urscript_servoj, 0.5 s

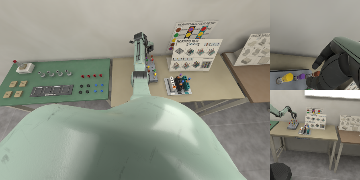R joints -25 46 52 -27 -72 31, 802 241 142, -2 -18 -98, 99 -12 0, 12, tips 20 34 149, 21 78 151, 8 53 90, -13 48 80. Torso joints 745. Base. Camera 86 27 853, 39 19 -90, 44 -90 0
servoj([-0.4319, 0.8115, 0.9100, -0.4796, -1.2542, 0.5374])
rq_move(228)
set_thumb([0.020, 0.034, 0.149])
set_index([0.021, 0.078, 0.151])
set_middle([0.008, 0.053, 0.090])
set_ring([-0.013, 0.048, 0.080])
set_torso([0.745])
set_base([0.000, 0.000, 0.0000])

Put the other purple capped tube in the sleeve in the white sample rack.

servoj([-0.4281, 0.8137, 0.7741, -0.4944, -1.1350, 0.6021])
rq_move(245)
set_thumb([0.020, 0.040, 0.149])
set_index([0.022, 0.071, 0.151])
set_middle([0.008, 0.053, 0.089])
set_ring([-0.013, 0.048, 0.079])
set_base([0.000, 0.000, -0.0001])
